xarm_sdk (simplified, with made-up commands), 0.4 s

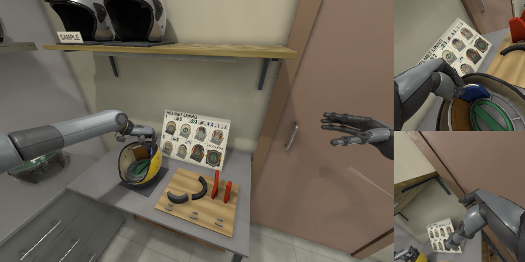R 476 -394 384, 46 86 -23, 89 -45 10, 96, tips 17 -13 122, 29 106 123, 6 107 125, -18 107 121. L 678 204 165, 7 -9 -99, -61 78 -12, 0, tips 16 -39 123, 24 -50 123, 6 -52 124, -14 -43 57. Base. Camera 138 -2 608, 83 -2 -55, -2 -100 0
right.set_servo_cartesian([475.8, -394.1, 384.1, 156.3, -75.2, 86.2])
right.set_gripper_position(850)
right.move_thumb(16.8, -12.7, 121.9)
right.move_index(29.1, 105.9, 123.5)
right.move_middle(5.6, 107.0, 124.6)
right.move_ring(-18.0, 106.8, 121.1)
left.set_servo_cartesian([678.2, 203.6, 165.4, -173.3, 0.2, -141.9])
left.set_gripper_position(0)
left.move_thumb(16.0, -38.5, 123.0)
left.move_index(23.8, -50.2, 123.4)
left.move_middle(5.6, -51.6, 123.9)
left.move_ring(-13.5, -42.6, 57.3)
base.move(0.0, 0.0, 0.0)

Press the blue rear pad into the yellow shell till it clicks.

right.set_servo_cartesian([477.5, -393.1, 383.2, 156.5, -75.2, 86.0])
left.set_servo_cartesian([677.9, 204.8, 178.2, -174.2, -0.3, -142.0])
left.move_thumb(22.0, -72.0, 105.9)
left.move_index(22.8, -36.3, 116.5)
left.move_middle(5.6, -34.9, 114.1)
left.move_ring(-13.4, -42.7, 57.1)
